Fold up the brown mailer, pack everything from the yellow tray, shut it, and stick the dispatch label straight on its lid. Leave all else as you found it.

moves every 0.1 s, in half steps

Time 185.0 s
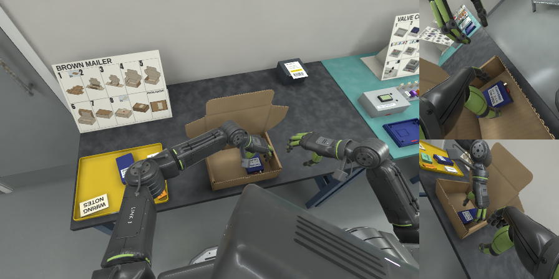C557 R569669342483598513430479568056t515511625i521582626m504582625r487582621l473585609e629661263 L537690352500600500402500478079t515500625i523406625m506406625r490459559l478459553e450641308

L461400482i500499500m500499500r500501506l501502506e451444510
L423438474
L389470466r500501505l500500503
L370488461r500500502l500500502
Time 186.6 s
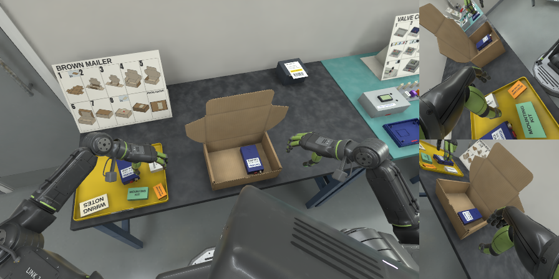C557 R569669342483598513430479568056t515511625i521582626m504582625r487582621l473585609e629661263 L437683339501600500405501468080t515501625i523406625m506406625r490460566l478461559e387632265

L375522543500486502500
L375522543500486502500
L386520537500486500500
L429512524
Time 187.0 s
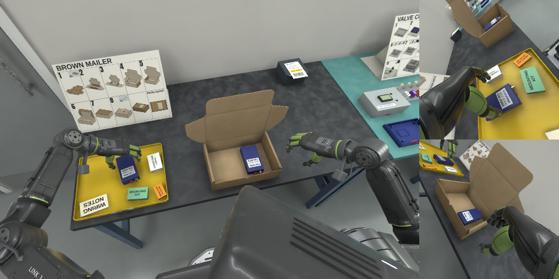C557 R568669342483598513430479568056t515511625i521582626m504582625r487582621l473585609e629661263 L412688348501600500409501458080t515501625i523406625m506406625r490460566l478461559e388634266

hold
L500498500
hold
L502502498500498502500t500502500i500498500m500498500
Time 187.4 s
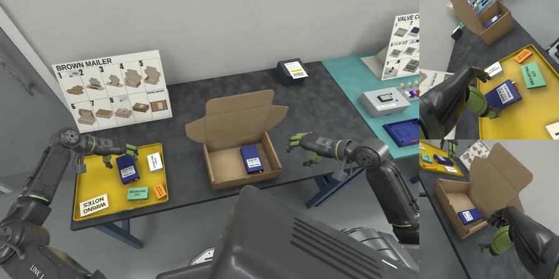C557 R569669342483598513430479568056t515511625i521582626m504582625r487582621l473585609e629661263 L411688348501600500409501458080t515501625i523406625m506406625r490460566l478461559e388634267

L496526499500494502500
L492554499500492500500
L494558499
L498548498e507512507
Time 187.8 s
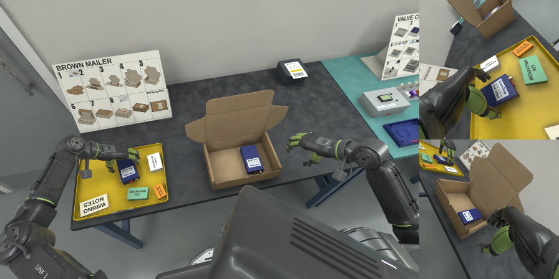C557 R568669342483598513430479568056t515511625i521582626m504582625r487582621l473585609e629661263 L410698349501600500411500455084t515503625i524404625m506404625r490460566l478461559e389638267

L500536498e507510503
L502526498e507510505
L502514498e505508503
hold
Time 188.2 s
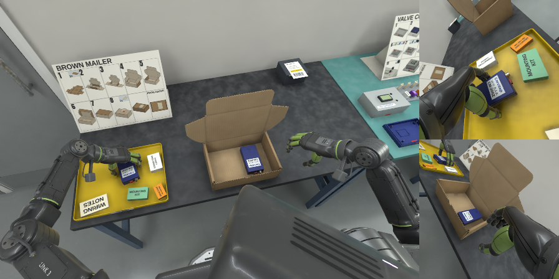C557 R569669342483598513430479568056t515511625i521582626m504582625r487582621l473585609e629661263 L410703349500600500411500455084t515503625i524404625m506404625r490460566l478461559e391640268

hold
hold
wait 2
Lt500496500i500505500m500506500
hold
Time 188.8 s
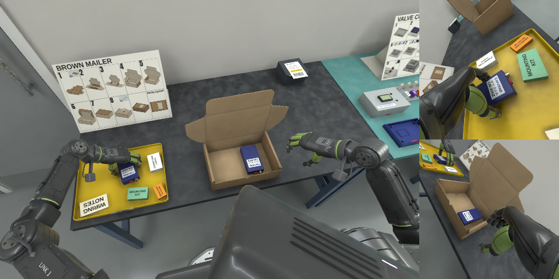C557 R569669342483598513430479568056t515511625i521582626m504582625r487582621l473585609e629661263 L410703349500600500411500455078t515500625i523407625m506407625r490460566l478461559e391640268

Lt500496500i500505500m500505500
Lt500496500i500505500m500505500
Lt500496500i500505500m500505500
Lt500496500i500505500m500501500
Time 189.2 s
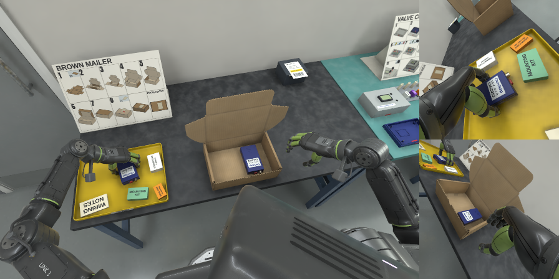C557 R569669342483598513430479568056t515511625i521582626m504582625r487582621l473585609e629661263 L410703349500600500411500455068t515496625i523413625m506413625r490460566l478461559e391640268

Lt500496500i500505500m500499500
Lt500496500i500501500m500498500
Lt500496500
Lt500494500i500504500m500504500r500500499
Lt501487500i500509500m500508500r500500497l501500497
Lt501481499i499512500m500511499
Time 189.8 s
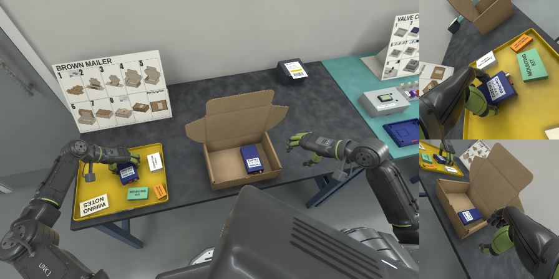C557 R568669342483598513430479568056t515511625i521582626m504582625r487582621l473585609e629661263 L410703349500600500411500455062t515492625i524415625m506414625r490460565l479461559e391640268

Lt501481498r500500497
Lt501479498i499513499m500509499r500500497l501500498
Lr500500497l501500498
Lr500500497l500500498
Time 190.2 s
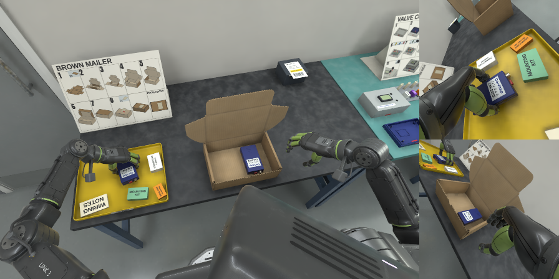C557 R569669342483598513430479568056t515511625i521582626m504582625r487582621l473585609e629661263 L410703349500600500411500455061t515491625i524416626m506415625r490460562l479461556e391640268

Lr500500497l500500498
L502474498
L504428497i499512499r500499498l500499498
L521406494500502500500
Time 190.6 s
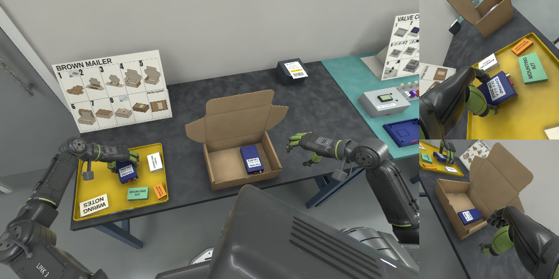C557 R568669342483598513430479568056t515511625i521582626m504582625r487582621l473585609e629661263 L410697349500600500411500455061t515492625i524416626m506415625r491460558l479460553e389637267

L552422485500506500500
L583450476500512500500t502479498r499499499l500499499
L601466471500514500500e496488499
L611474470500514500500e501490508
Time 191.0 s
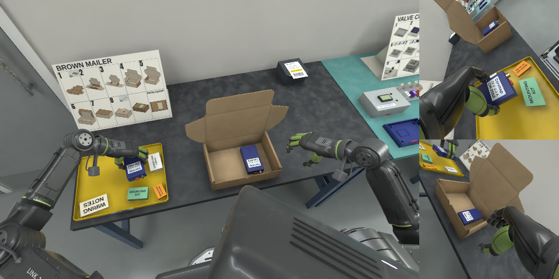C557 R568669342483598513430479568056t515511625i521582626m504582625r487582621l473585609e629661263 L426685344500600500408500462061t515492625i524416626m506415625r490458557l478459552e387633265

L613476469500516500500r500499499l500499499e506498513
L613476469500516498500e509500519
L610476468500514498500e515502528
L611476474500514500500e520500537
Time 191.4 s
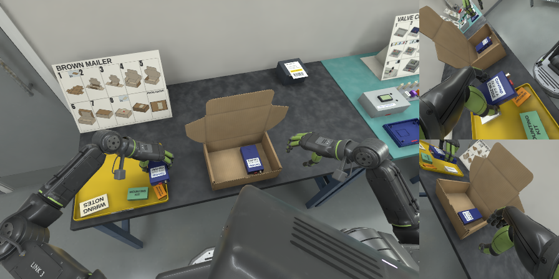C557 R569669342483598513430479568056t515511625i521582626m504582625r487582621l473585609e629661263 L450681338500600500404500472061t515492625i524416626m506415625r490458556l478458551e389633269

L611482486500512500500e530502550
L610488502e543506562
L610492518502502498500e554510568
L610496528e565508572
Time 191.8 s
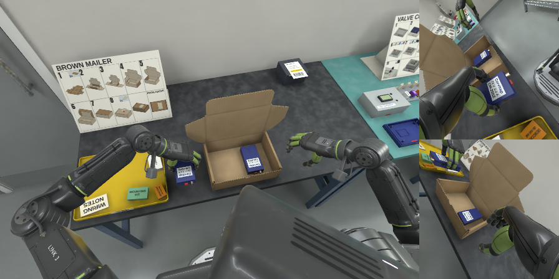C557 R569669342483598513430479568056t515511625i521582626m504582625r487582621l473585609e629661263 L474679338500600500403500477061t515492625i524416626m506415625r490458556l478458551e398634282

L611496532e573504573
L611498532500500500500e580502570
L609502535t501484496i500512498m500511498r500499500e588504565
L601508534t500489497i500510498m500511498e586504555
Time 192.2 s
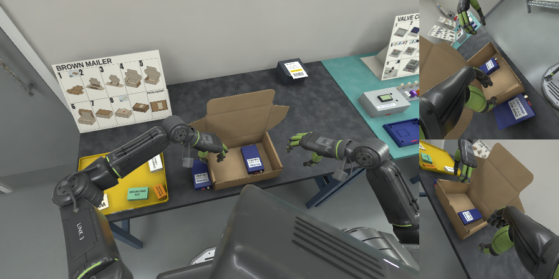C557 R569669342483598513430479568056t515511625i521582626m504582625r487582621l473585609e629661263 L498679346500600499403500478027t517469622i523430624m506426624r490457556l478458551e415634297

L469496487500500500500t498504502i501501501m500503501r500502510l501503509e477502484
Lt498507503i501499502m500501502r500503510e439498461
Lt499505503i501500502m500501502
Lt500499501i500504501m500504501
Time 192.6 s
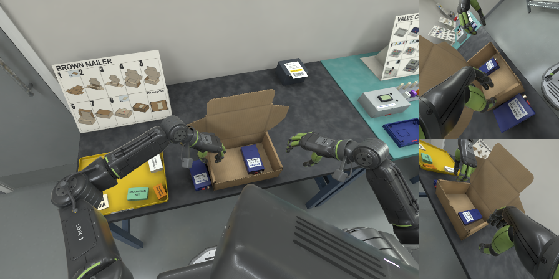C557 R568668342483598513430479568056t515511625i521582626m504582625r487582621l473585609e629661263 L494678345500600499403500478024t515471624i524433625m506431625r490460566l479461559e412634295

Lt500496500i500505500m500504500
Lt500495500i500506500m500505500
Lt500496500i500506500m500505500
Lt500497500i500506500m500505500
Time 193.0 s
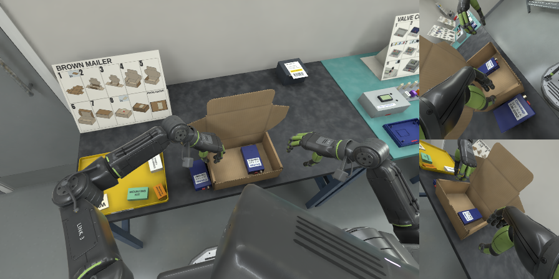C557 R569669342482598513430478568056t515511625i521582626m504582625r487582621l473585609e629661263 L495678345500600499403499478013t515466624i524440626m506437625r490460566l479461560e412634295

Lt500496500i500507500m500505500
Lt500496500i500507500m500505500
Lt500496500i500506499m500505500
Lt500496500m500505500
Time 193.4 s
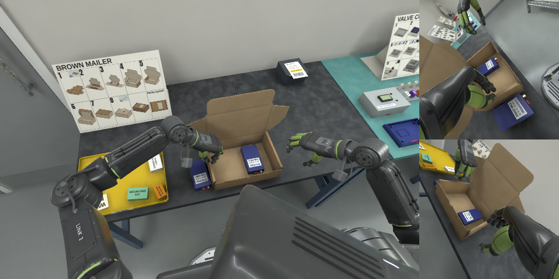C557 R569669342483598513430479568056t515511625i521582626m504582625r487582621l473585609e629661263 L494678345500600499403500478001t515462624i524448626m506444625r490460566l479461560e412634295

L487500496t500509500i500487500m500491500
L454502491t500522500i500474501m500479500
L425502490t500533500i502466500m500470500
L415502488t500531500i499471500m500471500
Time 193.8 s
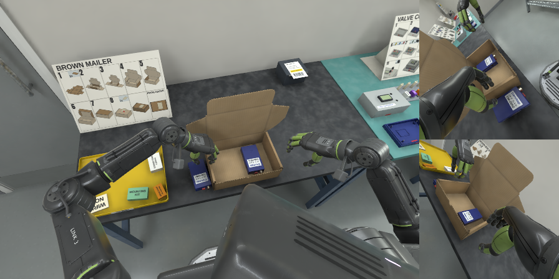C557 R569669342483598513430478568056t515511625i521582626m504582625r487582621l473585609e629661263 L486679344500600499403499477042t515481625i525425626m506425626r490460566l479461560e407635291

L427510490i499481499m500481499
L456528493
L481544495
L493554497m500499500e501520492
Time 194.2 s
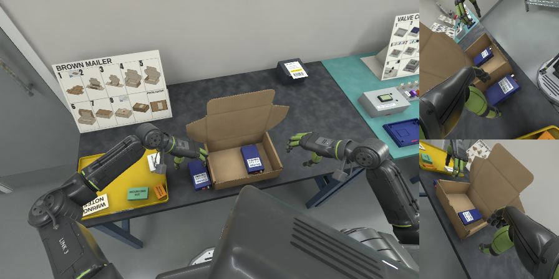C557 R569669342483598513430479568056t515511625i521582626m504582625r487582621l473585609e629661263 L476685343500600499403500478081t515501625i524406625m506406625r490460566l479461560e401638285

L498552498e503518495
L502546498502502500500e506518497
L504538497
L508528497
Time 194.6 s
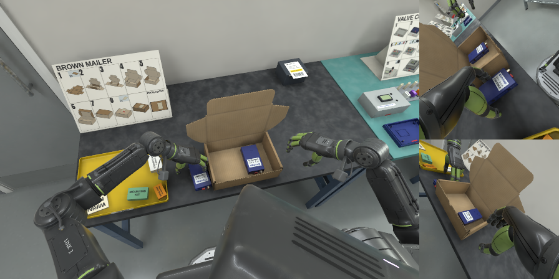C557 R569669342483598513430479568056t515511625i521582626m504582625r487582621l473585609e629661263 L476695343500600500402500478081t515501625i524406625m506406625r490460566l479461560e403641284

L512516500
L514506502
L517502503
L519500503m500499500
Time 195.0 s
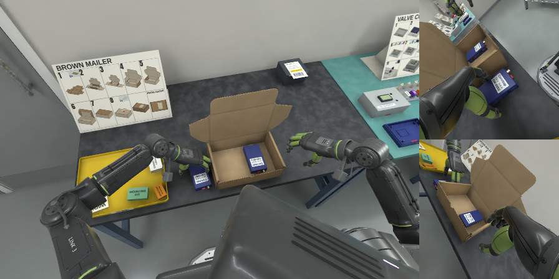C557 R569669342483598513430479568056t515511625i521582626m504582625r487582621l473585609e629661263 L479698344500600500402500478081t515501625i524406625m506406625r490460566l479461560e405643285

L518500501
L516498501
L514498502
hold
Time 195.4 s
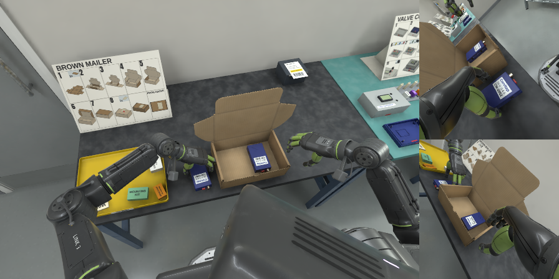C557 R569669342483598513430479568056t515511625i521582626m504582625r487582621l473585609e629661263 L483698344500600500402500478081t515501625i524406625m506405625r490460566l479461560e407644287

hold
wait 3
L497498496
L495498497
hold
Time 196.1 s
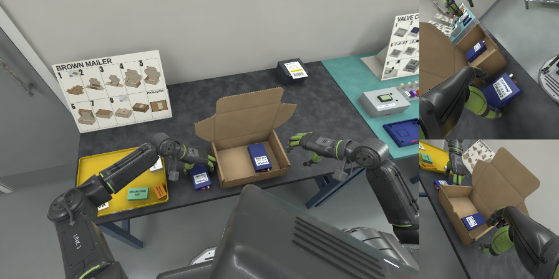C557 R569669342483598513430479568056t515511625i521582626m504582625r487582621l473585609e629661263 L483698344500600500402500478081t515501625i524406625m506405625r490460566l479461560e407644287

hold
hold
L497512492500488500500
L494524487500476500500
